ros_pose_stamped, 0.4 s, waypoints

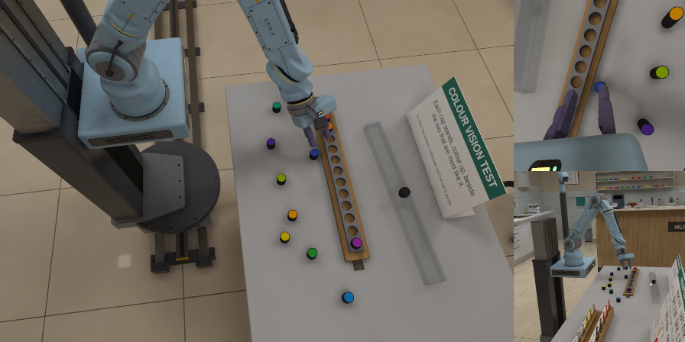R 502 -244 76, 28 -53 -80, -89 -46 0, 33. Base. Camera 320 -659 837, 4 42 -91, 99 -13 -2
pose: {position: {x: 0.5022, y: -0.2445, z: 0.0756}, orientation: {x: 0.811, y: -0.492, z: 0.271, w: 0.165}}
gripper: {position: 0.0334}
base: {forward: 0.0000, left: 0.0000, turn_left: 0.000}

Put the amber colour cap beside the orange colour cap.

pose: {position: {x: 0.4097, y: -0.3798, z: 0.0590}, orientation: {x: 0.766, y: -0.564, z: 0.247, w: 0.185}}
base: {forward: 0.0000, left: 0.0003, turn_left: 0.000}
